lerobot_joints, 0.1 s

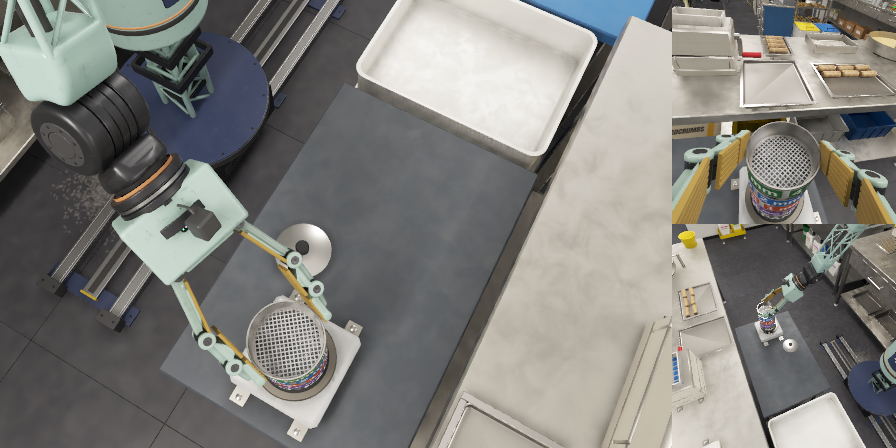R joints 46 38 115 129 30 27, 756 -567 252, 74 -21 -64, -28 -96 0, 100. Torso joints 161. Camera 869 -639 983, -16 30 -94, 87 49 0
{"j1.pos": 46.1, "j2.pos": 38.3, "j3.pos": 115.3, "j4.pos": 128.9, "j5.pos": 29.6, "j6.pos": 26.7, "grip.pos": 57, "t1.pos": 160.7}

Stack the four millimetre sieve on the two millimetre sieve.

{"j1.pos": 46.2, "j2.pos": 38.6, "j3.pos": 115.4, "j4.pos": 129.3, "j5.pos": 29.9, "j6.pos": 26.3, "grip.pos": 50, "t1.pos": 160.7}
